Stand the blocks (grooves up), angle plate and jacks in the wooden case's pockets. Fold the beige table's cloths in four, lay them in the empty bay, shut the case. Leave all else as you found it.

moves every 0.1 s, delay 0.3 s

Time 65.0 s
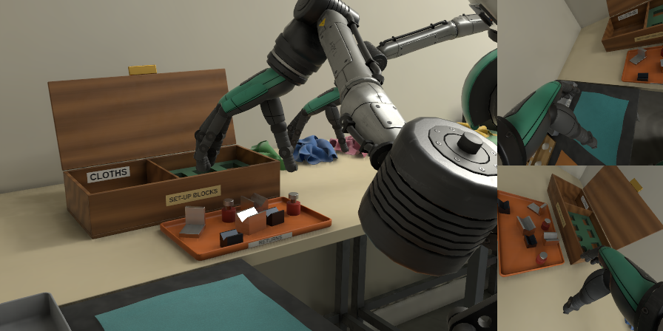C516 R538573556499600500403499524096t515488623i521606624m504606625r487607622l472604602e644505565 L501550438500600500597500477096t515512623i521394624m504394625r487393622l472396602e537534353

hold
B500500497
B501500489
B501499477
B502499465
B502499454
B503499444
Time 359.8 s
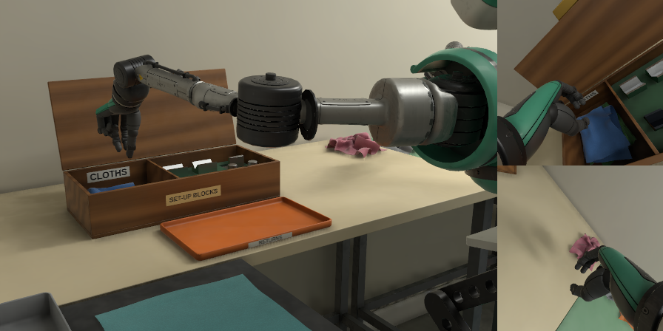C516 R613578638501600499422501562031t515524625i524570625m506570625r490540566l479539559e709547592 L435571544493599512552514416026t515474624i523432625m506433625r490460566l479461559e508535457

L499502501501500501500t500496500i500504500m500504500
L498504502503500502500t500496500i500504500m500504500
L496507502504499502500t500496500i500504500m500504500
L494510503505498503500t500496500i500504500m500504500
L493512504506498504500t500496499i500502499m500502499
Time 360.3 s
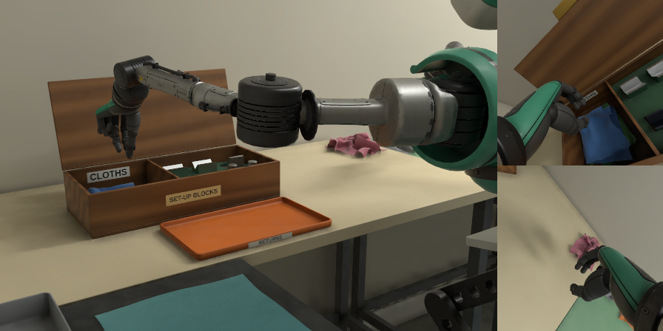C516 R613578638501600499422501562031t515524625i524570625m506570625r490540566l479539559e709547592 L435571544492599513552515416021t515471624i523435625m506436625r490460566l479461559e508535457

L493513505507498505500t501486496i499507498m500506498r500499498l500500498
L493514504507498505500t500499500i500501500m500501500r500499500l501500500
L493514504507498505500t501492498i500504500m500504499r500500498l500500499
L493514505507499505500t499506502i501498501m500498501r500500501l500500501
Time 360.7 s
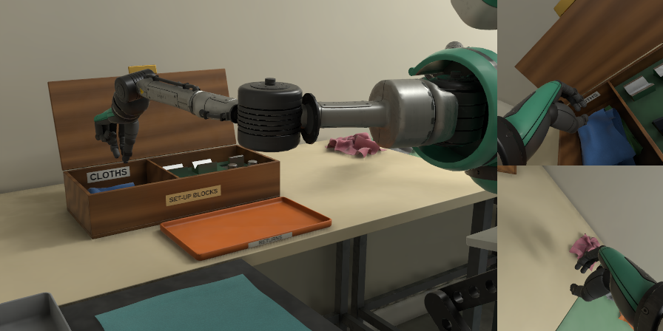C516 R613578638501600499422501562031t515524625i524570625m506570625r490540566l479539559e709547592 L433575546488597520553524418012t515466624i523439625m506440624r490460566l479461559e508537455

L493515505506499504500l500500501
L493518505505499504500
L493521506504499503500t500503501
L494523506504499502500
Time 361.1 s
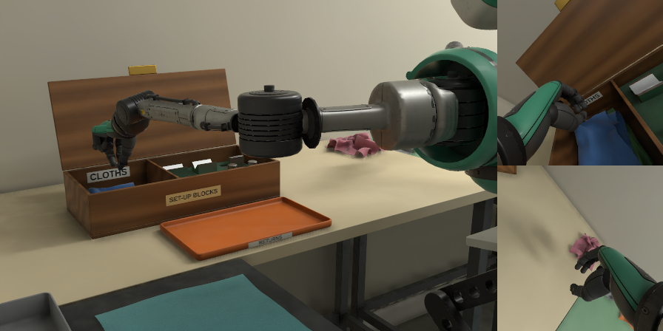C516 R613578638501600499422501562031t515524625i524570625m506570625r490540566l479539559e709547592 L429581548481594529552535422005t515462623i524442625m506442624r490460565l478461559e509540454

L495523504503500502500
L497523503
L498520502
L499516501
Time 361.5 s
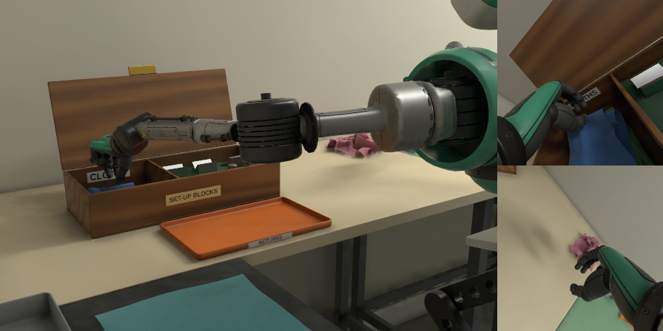C516 R613578638501600499422501562031t515524625i524570625m506570625r490540566l479539559e709547592 L427589551478591534552541425011t515467624i524440625m506440625r490459566l479461560e508543457

L500511501
L500507500
hold
hold
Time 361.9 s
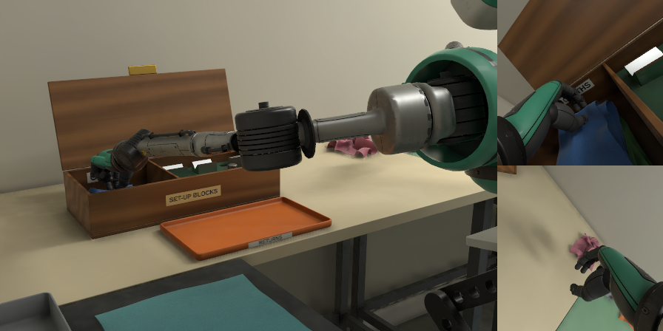C516 R613578638501600499422501562031t515524625i524570625m506570625r490540566l479539559e709547592 L426597552477591535551542425011t515467624i524440625m506440625r490459566l479461560e508547459

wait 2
L500501500
L499502500
hold
L500501501
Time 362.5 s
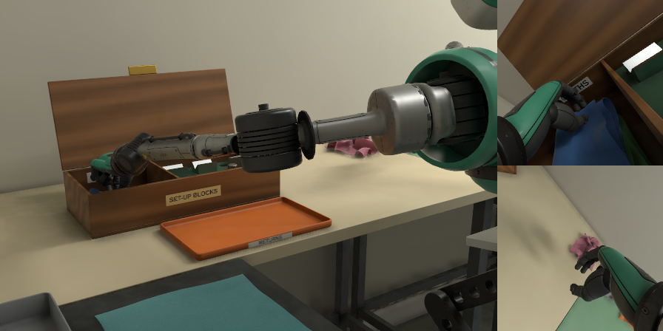C516 R613578638501600499422501562031t515524625i524570625m506570625r490540566l479539559e709547592 L426598552477591535551542425011t515466624i524440625m506440625r490459566l479461560e508547460

L500501501
L500502501
hold
L499501500
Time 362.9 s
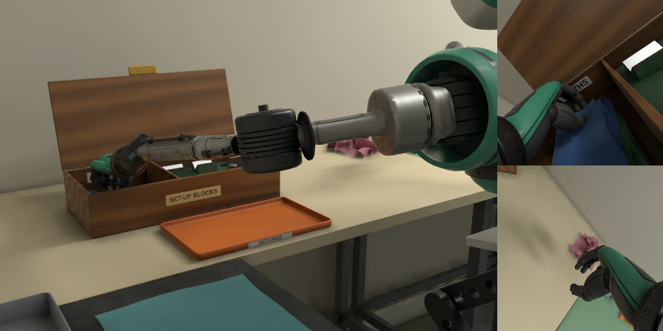C516 R613578638501600499422501562031t515524625i524570625m506570625r490540566l479539559e709547592 L426599552477591535551542425011t515466624i524440625m506440625r490459566l479461560e508548460

L499501500t500501500
hold
hold
L500498500
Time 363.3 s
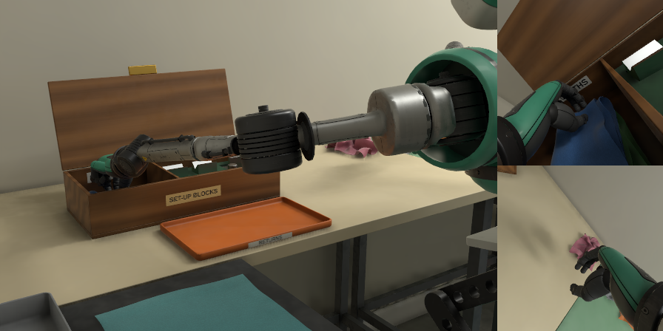C516 R613578638501600499422501562031t515524625i524570625m506570625r490540566l479539559e709547592 L426599552477591535551542425011t515466624i524440625m506440625r490459566l479461560e508548461

L500496500
L501490499
L501484499499499499500
L501477498498499499500
L502474498498500499500
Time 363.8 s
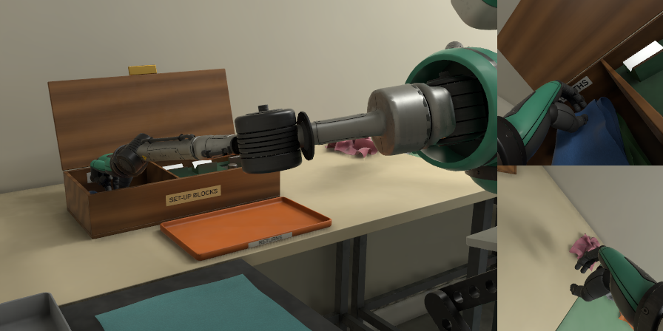C516 R613578638501600499422501562031t515524625i524570625m506570625r490540566l479539559e709547592 L426599552477591535551542425011t515467624i524440625m506440625r490459566l479461560e508548461

L503473497497500499500
L505473497497500498500
L507475496496501497500
L509478495495501496500
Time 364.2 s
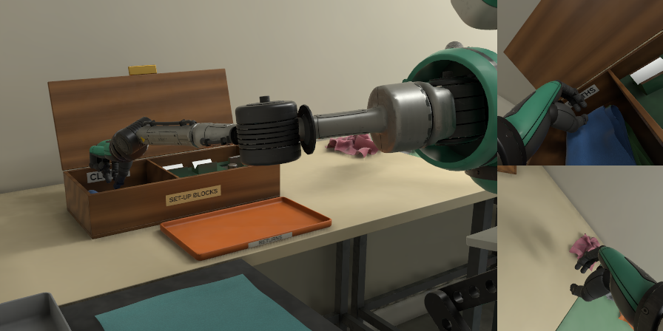C516 R613578638501600499422501562031t515524625i524570625m506570625r490540566l479539559e709547592 L426590551478592533552540425012t515467624i524440625m506440625r490459566l479461560e508544459

L512480494493502495500
L514481494492502495500
L514482493492502495500
L514483494493502494500
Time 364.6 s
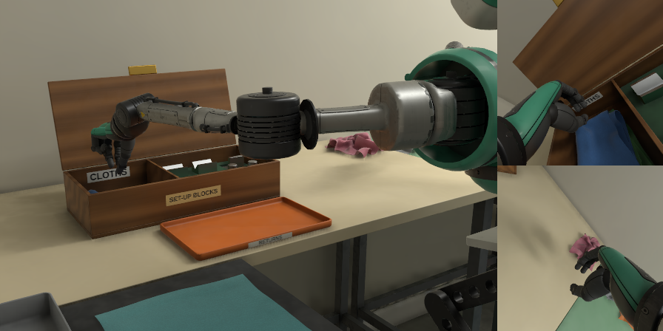C516 R613578638501600499422501562031t515524625i524570625m506570625r490540566l479539559e709547592 L429581549482595527553532422012t515467624i524440625m506440625r490459566l479461560e508541456

L512485494493502495500
L510488496494502496500
L507492497
L504495498498501498500
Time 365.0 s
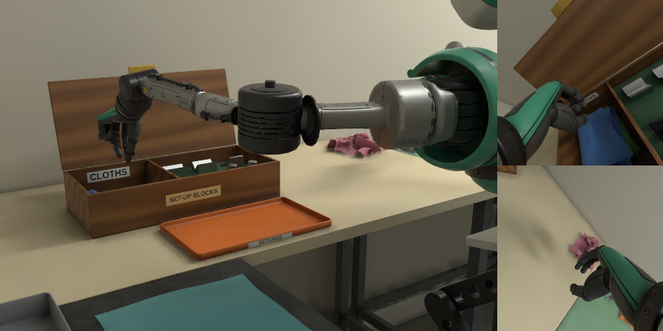C516 R613578638501600499422501562031t515524625i524570625m506570625r490540566l479539559e709547592 L435574546489598517553520418012t515467624i524440625m506440625r490459566l479461560e508538455

L502498499
L501499500
hold
hold
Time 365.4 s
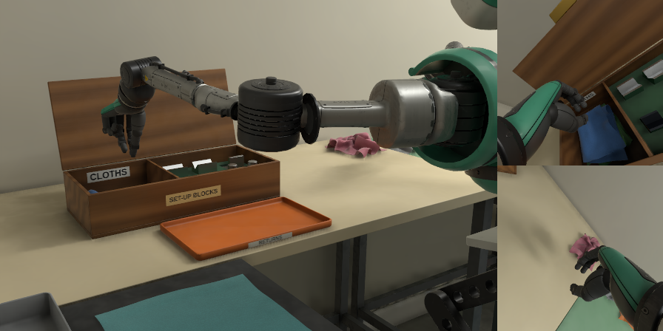C516 R613578638501600499422501562031t515524625i524570625m506570625r490540566l479539559e709547592 L437571545492599512552514416012t515467624i524440625m506440625r490459566l479461560e508537456

R499500501 L502499500t500506500i500493500m500493500
R498501502 L506499500499500500500t500511500i500488500m500488500
R495503504501499498500 L511498501t500514500i500486500m500486500
R492505506501498497500 L517497502499501499500
R488506508501498496500 L523496503498502499500
R486507510501498496500 L529496503498502498500
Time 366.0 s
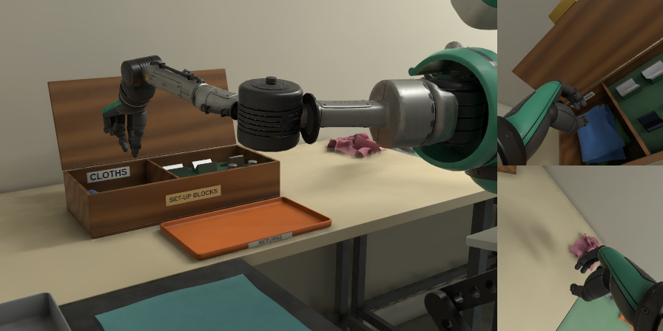C516 R613578639501600499422501562031t515524625i524570625m506570625r490540566l479539559e708548592 L439571545492599512552514416023t515472624i524434625m506434625r490459566l479461560e508537455

R484508511501498496500 L531495503497502498500
R484508511502498495500 L532495503497502498500
R484508511502498495500 L531495504497502498500
R484508511502497495500 L532496503498502498500
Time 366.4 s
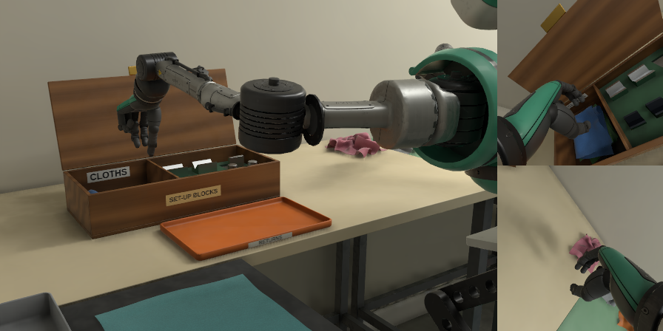C516 R609581642506600500420504560031t515524625i524570625m506570625r490540566l479539559e702549594 L447569546494599510551512415042t515482624i524425625m506425625r490459566l479461560e509536451

R484508512501497495500 L532497503498502498500
R485508511501498495500 L532497503498502498500
R485509511502498496500 L532498504498503499500
R485510510502498496500 L532499503498504499500
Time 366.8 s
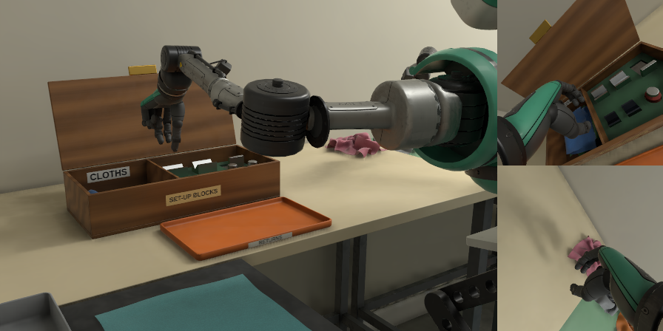C516 R603584647512599502419509558031t515524625i524570625m506570625r490540566l479539559e692550597 L460568547496600506549507413042t515482624i524425625m506425625r490459566l479461560e510536448

R486511509 L532500503498504499500
R487512507501499498500 L531500503499504499500
R489515506 L532499503499503499500
R491517504 L532499503498503499500
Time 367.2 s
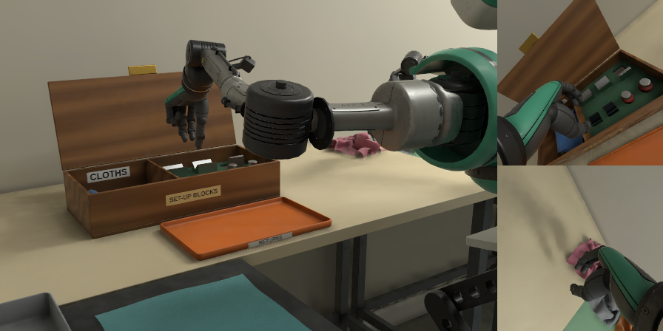C516 R597588651519598504418513555031t515524625i524570625m506570625r490540566l479539559e683550599 L473567548497600504546505411042t515482624i524425625m506425625r490459566l479461560e511536445

R494518503 L532499503498503499500
R497519502e497504499 L531500503499504499500
R498517501 L527500502499503499500
R500513500 L522500502499503499500
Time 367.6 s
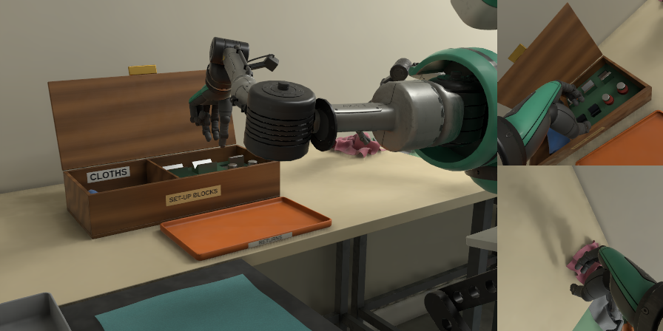C516 R592594654521598505417515554031t515524625i524570625m506570625r490540566l479539559e676552599 L485567549498600502542503409042t515482624i524425625m506425625r490459566l479461560e512537444

R500509499 L515500502
R501506500 L509500501
L504499500
hold
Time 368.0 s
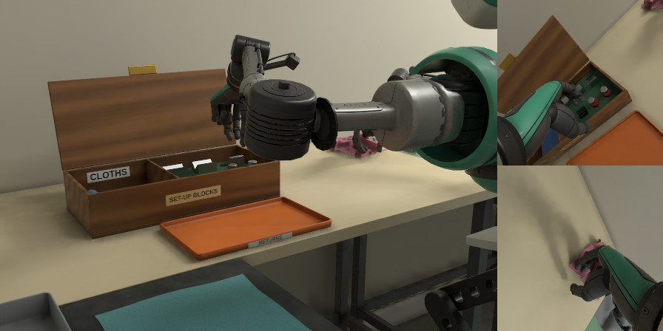C516 R591601654521598505417515554031t515524625i524570625m506570625r490540566l479539559e675554599 L496567550499600501538501407042t515482624i524425625m506425625r490459566l479461560e512536444

hold
hold
hold
R500500500
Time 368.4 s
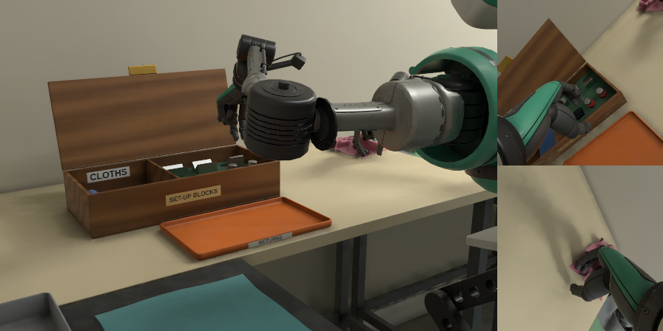C516 R591602654521598505417514554031t515524625i524570625m506570625r490540566l479539559e676554599 L499567550499600500537501407042t515482624i524425625m506425625r490459566l479461560e512536444

R500501500
R500502500
R501502500
R501502500
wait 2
R500502499
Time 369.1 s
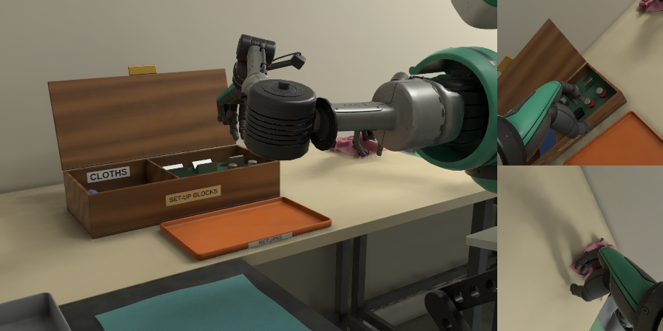C516 R591603654520598506417514554030t515524625i524569625m506570625r490540566l479539559e676555599 L499567550499600500537501407042t515482624i524425625m506425625r490459566l479461560e512536444

R500502497
R498502492
R497503487500501500500
R494503482500502500500
R492503477499502499500
R491503473499502499500
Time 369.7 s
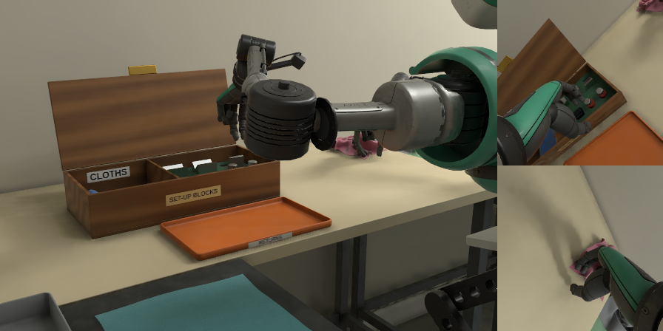C516 R591603653520598506417514555030t515524625i523568625m506570625r490540566l479539559e676555599 L499567550499600500537501407042t515482624i524425625m506425625r490459566l479461560e512536444

R490504472i501503501
R491504472500502499500
R490504472499502499500
R490505471499502499500i501504501
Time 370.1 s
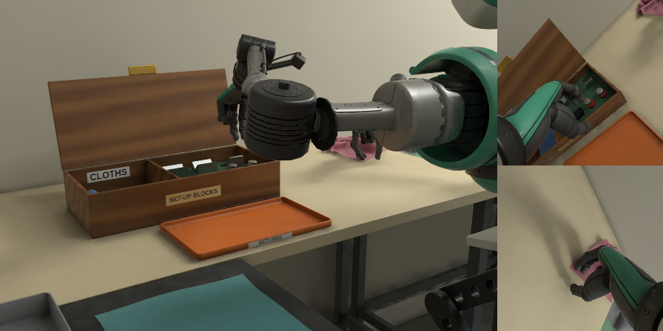C516 R588603644520598505419514557029t515524625i523568625m506570625r490540566l479539559e677556598 L499567550499600500537501407042t515482624i524425625m506425625r490459566l479461560e512536444

R490505471
R491505471499502499500
R491505471i501505501
R490505471499502499500i502505501
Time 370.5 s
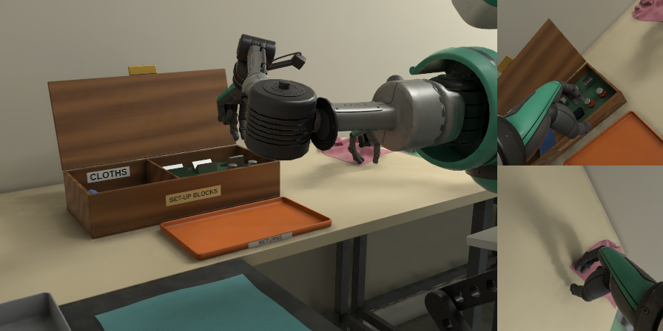C516 R584603633520598505421513559030t515524625i523568625m506570625r490540566l479539559e676557598 L499567550499600500537501407042t515482624i524425625m506425625r490459566l479461560e512536444

R490505471
R490505471499502499500i502505501
R491505471
R491505471499502499500
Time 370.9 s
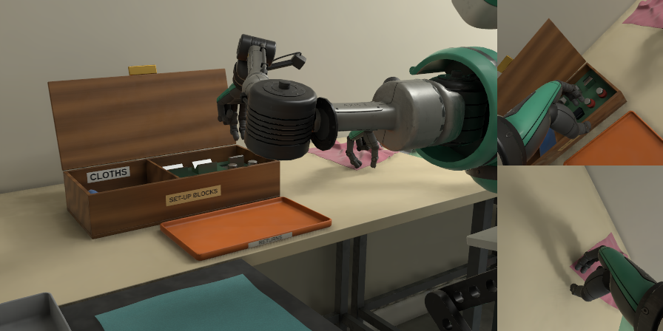C516 R580603623520598504422513562030t515524625i523569625m506570625r490540566l479539559e674558598 L499567550499600500537501407042t515482624i524425625m506425625r490459566l479461560e512536444

R490505471
R490505471499502498500
R490505471499502498500
R490505471
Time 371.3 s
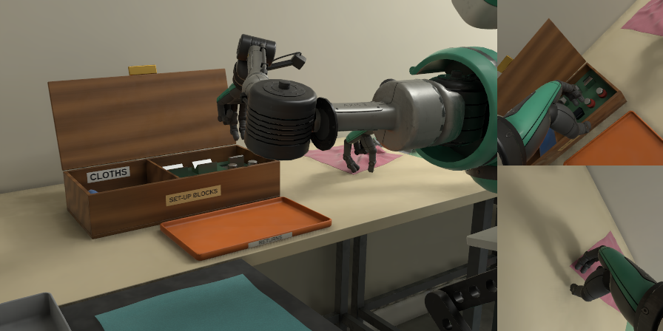C516 R576603612519598504424512564031t515524625i524570625m506570625r490540566l479539559e671560597 L499567550499600500537501407042t515482624i524425625m506425625r490459566l479461560e512536444

R491505471499501499500
R491505471499502499500
R491504471
R490504471499502498500i501503501
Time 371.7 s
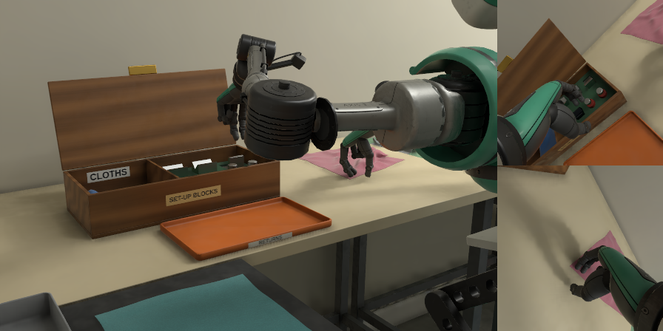C516 R572603601520598503426513566031t515524625i524570625m506570625r490540566l479539559e666561596 L499567550499600500537501407042t515482624i524425625m506425625r490459566l479461560e512536444

R490504471
R490504472499502499500
R491504471
R491504471499501499500i501502501
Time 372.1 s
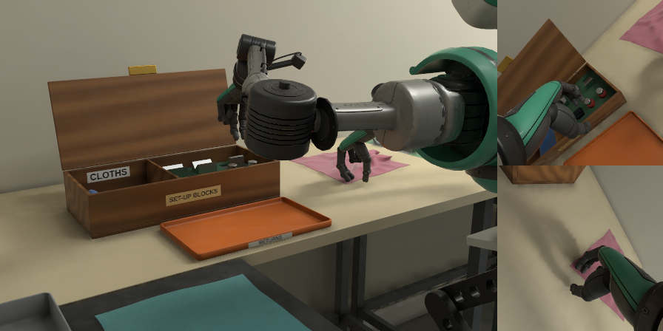C516 R568603591520598503428513568031t515524625i524570625m506570625r490540566l479539559e659563595 L499567550499600500537501407042t515482624i524425625m506425625r490459566l479461560e512536444

R490504471499502499500
R490504471
R490504471499502499500
R492504474
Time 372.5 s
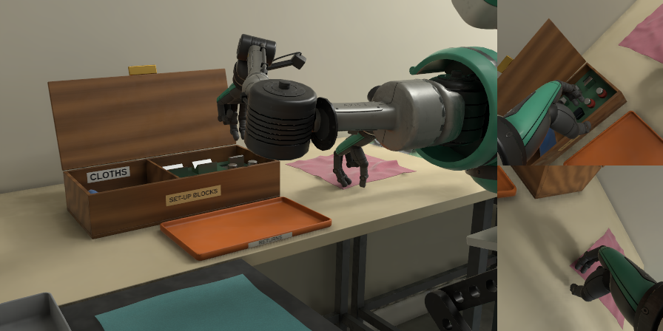C516 R564603580520598502429513569031t515524625i524570626m506570625r490540566l479539559e653564592 L499567550499600500537501407042t515482624i524425625m506425625r490459566l479461560e512536444

R493504478499501499500
R495504483i501502500
R496503488
R498503493
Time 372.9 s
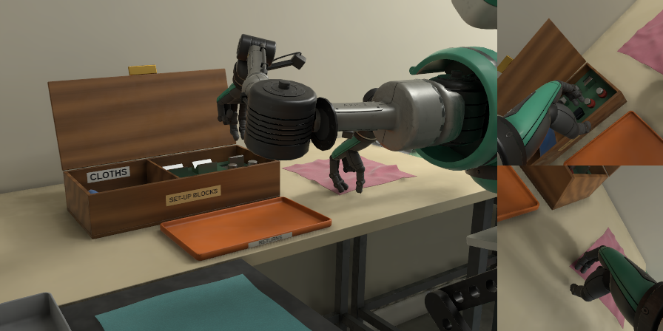C516 R560603570520598501431513571031t515524625i524570626m506570625r490540566l479539559e645566588 L499567550499600500537501407042t515482624i524425625m506425625r490459566l479461560e512536444

hold
R500503499500500499500
hold
hold
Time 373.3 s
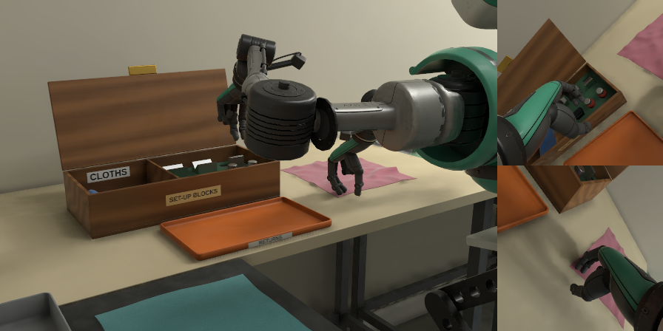C516 R559603566520598501431513572030t515524625i524569625m506570625r490540566l479539559e642566586 L499567550499600500537501407042t515482624i524425625m506425625r490459566l479461560e512536444

R501500500499501499500 Lt500497500
R502497501 Lt501492499i499502500m500502500r500500499l500500499
R504491503500501501500e503490506 Lt500497500i499500500m500500501r500501500l501500500
R505484506500502502500t500498499i500503500m500502500e505481510 Lt500494499i500503500m500503500r500500499l500500499
R508481511500503503500t500496500i499503500m500504501e509476514 L503499502t500504500i501500500m501500500r500500501l500500501
